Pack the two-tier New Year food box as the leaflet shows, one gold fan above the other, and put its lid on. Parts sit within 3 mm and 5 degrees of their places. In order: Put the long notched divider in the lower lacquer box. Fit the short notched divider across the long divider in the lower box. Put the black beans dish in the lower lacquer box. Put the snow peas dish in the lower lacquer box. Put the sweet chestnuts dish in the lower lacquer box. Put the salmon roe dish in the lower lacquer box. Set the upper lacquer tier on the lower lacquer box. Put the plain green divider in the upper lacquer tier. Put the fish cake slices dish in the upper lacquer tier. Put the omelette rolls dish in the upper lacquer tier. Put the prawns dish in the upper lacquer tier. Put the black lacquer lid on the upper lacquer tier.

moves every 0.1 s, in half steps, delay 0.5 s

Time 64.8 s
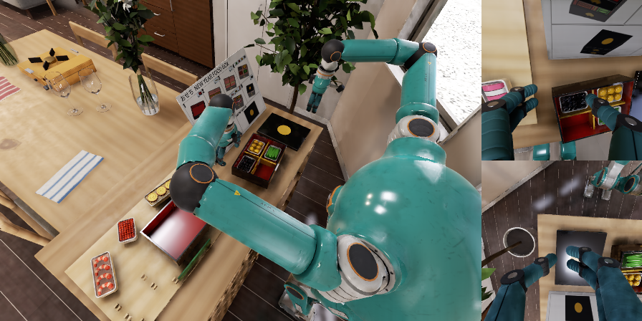C552 R578657441499600499456499410013t500484645i512515647m488515647e653601441 L489668382508599511563486576073t500546646i512455647m488456647e479598301

L399504416497520504500
L398504418497522505500t500496500i500503500m500503500
L398504418497522505500t500499500i500500499m500501500
L400504419497520505500i500501500e498508467
L401504417497520505500e499506475
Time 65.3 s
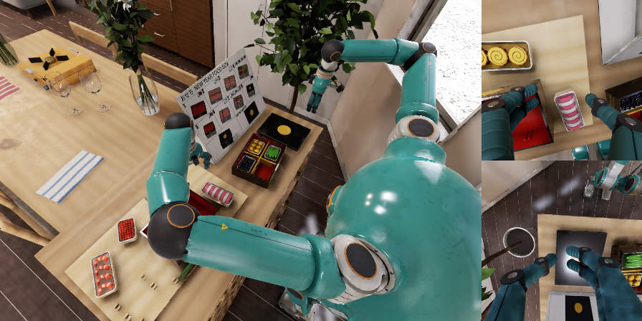C552 R578657441500600499456499410013t500484645i512515647m488515647e653601441 L461669358506600505577492563072t500545646i512456647m488456647e474600283

L401508417497518505500e497512485
L404516421499516506500e496518491
L423528437499516506500
L448534457499514504500
L474526478497508504500
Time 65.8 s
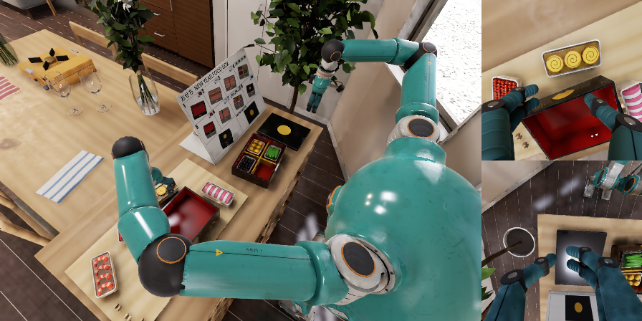C552 R578657441499600499456499410013t500484645i512515647m488515647e653601441 L433670335503600502588497547069t500543646i512457647m488457647e473603272

hold
hold
L500500500500500500500
L500500500
hold
